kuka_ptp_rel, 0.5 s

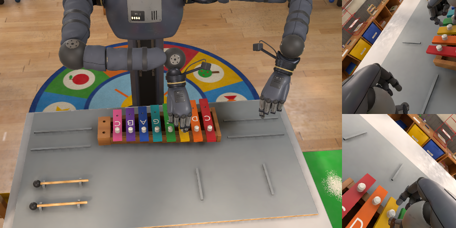R joints 84 4 -92 93 48 -84 86, 522 110 93, -2 0 -100, 99 11 -2, 14, tips 16 26 125, 15 67 125, 6 43 74, -10 40 66, -21 39 59. L joints 107 79 -110 102 101 -50 -14, 521 375 141, 0 0 -100, -84 55 0, 14, tips 15 -27 124, 15 -68 126, 6 -43 74, -10 -40 66, -22 -39 59. Torso joints 634. Camera 1476 -10 1104, -70 6 -71, 7 100 1

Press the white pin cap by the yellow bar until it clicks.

R: PTP_REL {A1 -1.28, A2 -0.15, A3 -1.18, A4 0.46, A5 -2.14, A6 0.03, A7 1.66}
R: GRIP(14.2)
R: SET_thumb({thumb_x 0.0, thumb_y 1.5, thumb_z 0.0})
L: PTP_REL {A1 0.06, A2 0.10, A3 0.02, A4 0.18, A5 -0.11, A6 -0.03, A7 0.12}
